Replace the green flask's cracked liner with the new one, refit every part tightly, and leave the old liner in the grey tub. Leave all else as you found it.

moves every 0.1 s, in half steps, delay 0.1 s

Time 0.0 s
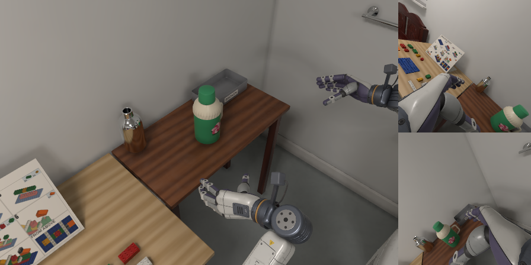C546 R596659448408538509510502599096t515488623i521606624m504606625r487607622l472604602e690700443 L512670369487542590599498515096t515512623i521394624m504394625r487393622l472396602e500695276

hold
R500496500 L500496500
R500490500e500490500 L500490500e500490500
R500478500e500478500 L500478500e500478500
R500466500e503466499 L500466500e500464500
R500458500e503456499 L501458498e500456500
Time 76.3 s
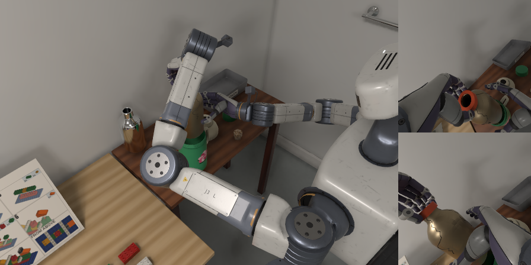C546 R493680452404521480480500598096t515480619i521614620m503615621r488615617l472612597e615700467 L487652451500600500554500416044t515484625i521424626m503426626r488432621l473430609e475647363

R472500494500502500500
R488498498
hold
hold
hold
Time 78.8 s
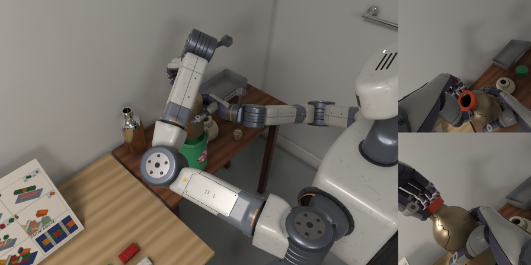C546 R487679450404521481481500598096t515487623i521606624m504599625r488600621l472603603e609700465 L487653451499600500554500416044t514484624i521424626m503425626r488432621l473430609e475648363

Rm500495500r500495500l500497501
Rm500495500r500494500l500496502
Rm500495500r500499500l500495502
Rt500509502i500496501m500499500r500502500l499500500
Rt500524505i500489503m500496500r500503500
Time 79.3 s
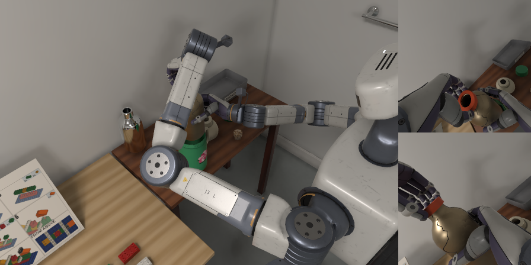C546 R487680450404521481481500598096t515485622i521608623m504593625r488593621l473595607e609700465 L487653451500600500554500416044t514484624i521425626m503425626r488432621l473430609e475648363

Rt500537504i499482504m500492499
Rt501535503i499484503m500487499r500494501
Rt502538502i500481503m500479498r500490501l500497501 L501496498
Ri500482503l501496502 L501484498
Ri500484503 L501470498
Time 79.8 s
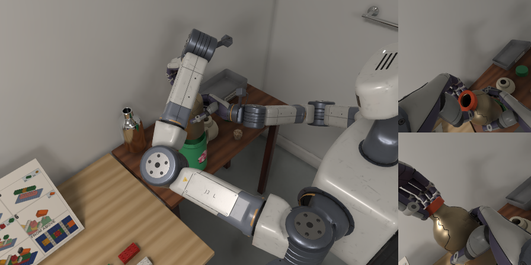C546 R487679450404521481481500598089t514492624i521598626m504595625r487596621l472596607e609700465 L487653451499600500554500416044t514484624i521424626m503425626r488432621l473430609e475648363

Ri500486502m500482498 L501462498
L503462499
L500466500t504465490i499522494m501515495
L500474500
L501484498
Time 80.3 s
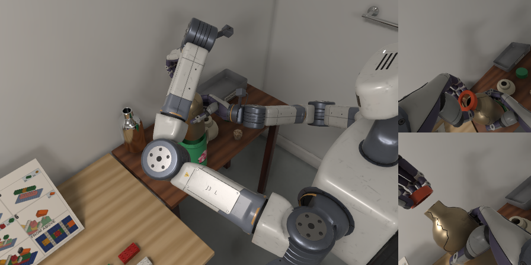C546 R487680450404521481481500598089t515491624i521597626m503594625r487594622l473592608e609700465 L487644451499600500554500416044t514484624i521424626m503425626r488432621l473430609e477642365

L501494498
hold
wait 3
R501496498
hold
hold
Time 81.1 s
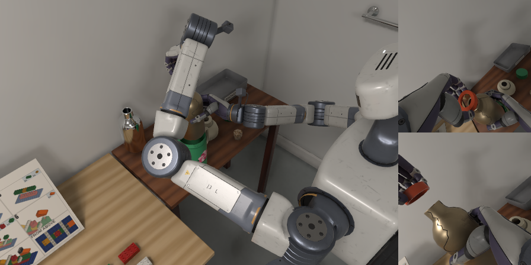C546 R487680450404521481481500598089t515491624i521597626m503594625r487594622l473592608e609700465 L487642451500600500554500416044t515484624i521425626m503426626r488432621l473430609e477641365

Rt500539502
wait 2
R507496524505500496500 L487500502
R515492552510498490500 L473500508
R523488583516498484500e541444545 L459498512
R528488599518500480500e548432549 L451498514
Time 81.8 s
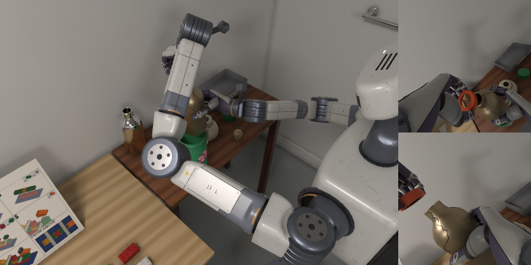C546 R489679457405526481480497598089t515491624i520597626m503594625r487594622l473592608e611697468 L483642451500600500554500416044t515484624i521425626m503426626r488432621l473430609e477641365

R531488606520500476500 L441500516
R531492606521498475500 L434502517
R531502603523498474500 L434504517
R531512603524498472500e538444523 L434506517
R528522599525498470500e531448519 L436514518
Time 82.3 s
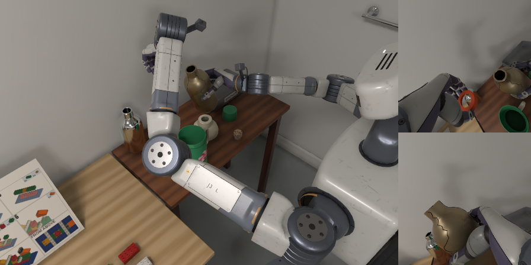C546 R497679484413549488477483596089t515491624i520597626m503594625r487594622l473592608e623681478 L467643456500600500554500416044t515484624i521425626m503426626r488432621l473430609e477640365

R525528593525498470500e520460513 L436520518
R522534585525500470500t499539503i500487503m501482499e513468509 L439528517
R523536583527500471500e507470508 L440532515
R524536581527498471500 L445538513
R522538580525498470500 L449542514
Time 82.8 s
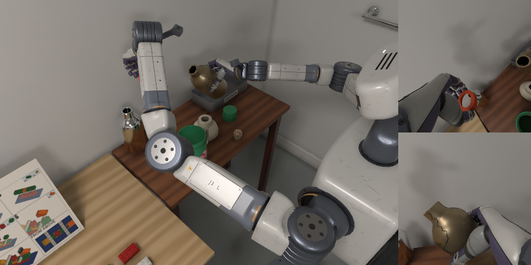C546 R503689508429571500469468589092t513490623i521600626m504593626r487594622l473592608e628671481 L451650460500600500554500416044t515484624i521425626m503426626r488432621l473430609e479640368

R521538579525498470500 L452548513
R521540579525500470500t501540503m501484498 L455552512
R521538579527500471500 L459552509
R521538579527498471500e480484503 L461550509
R522540580525498470500 L466544509
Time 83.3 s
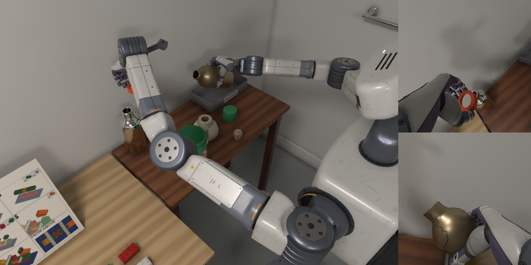C546 R509700530449584518458458580091t514490623i521599626m504593626r487594622l473592608e625667482 L439662463500600500554500416044t515484624i521425626m503426626r488432621l473430609e481643371

R521538579525498470500 L473538508
R521540579527498471500 L479530505
R521540579527500471500 L483520502
R519540574524500472500 L492510502
R517536569523500474500
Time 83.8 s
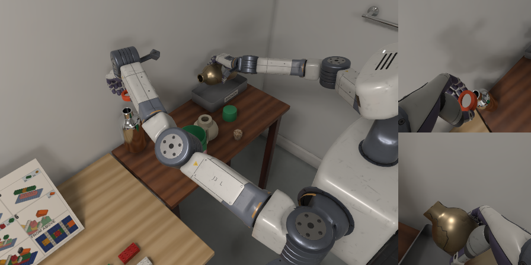C546 R514710550469588535446453570091t514490623i521599626m504593626r487594622l473592608e617666482 L433670464500600500554500416044t515484624i521425626m503426626r488432621l473430609e484644374

R514526553518498480500
R510518535512500486500t501540503m500484498 L499498497
R507508517508500493500
hold
hold
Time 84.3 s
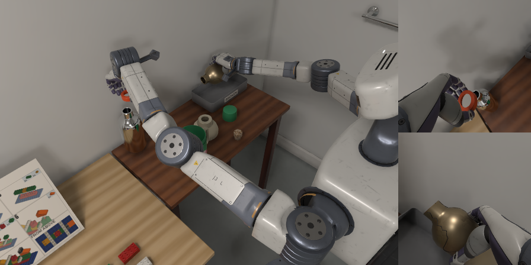C546 R518717563482586547438453563091t515490624i521600626m504593626r487593622l473592608e608668480 L432671465500600500554500416044t515484624i521425626m503426626r488432621l473430609e484644375

hold
R499516497
R498534499500502500500
R498546499e480520491
R498542499
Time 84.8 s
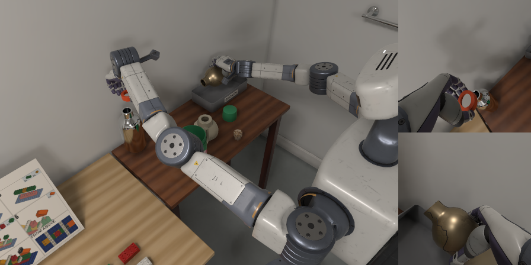C546 R517722563483586547439453563091t516490624i521600626m504593626r487593622l473592608e607670479 L432671464499600500554500416044t515484624i521425626m503426626r488432621l473430609e484644375

R501542498501500498500
R501538498t498540503 Lt502465490
R503536499
R498532499
R500526500
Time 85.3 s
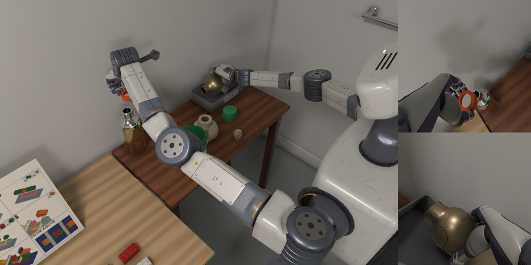C546 R518732563483586548438453563091t515490623i521600626m504593626r487593622l473592608e603676476 L432671465499600500554500416044t514484624i521425626m503426626r488432621l473430609e484644375

R499518497
R503514499
R501514498
R498514499
R498512499
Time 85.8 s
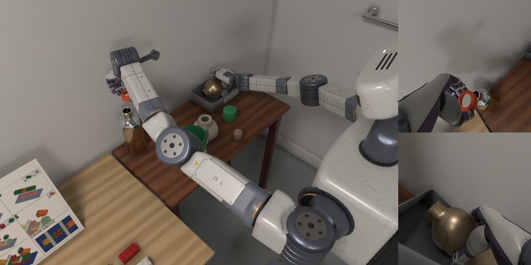C546 R518737563483586548438453563091t515490623i521599626m504593626r487593622l473592608e600679474 L432671465499600500554500416044t514484624i521425626m503426626r488432621l473430609e484644375

R501510498
hold
hold
R499500502
hold
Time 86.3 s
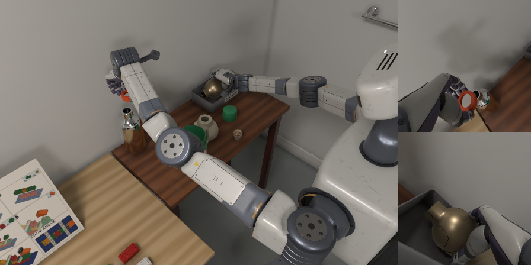C546 R517738563483586548439453563091t514490623i520600626m504593626r487594622l473592608e598680473 L433671464499600500554500416044t514484624i521425626m503426626r488432621l473430609e484644375

hold
Lt504465490i499522494m502515494
hold
R500498500
hold
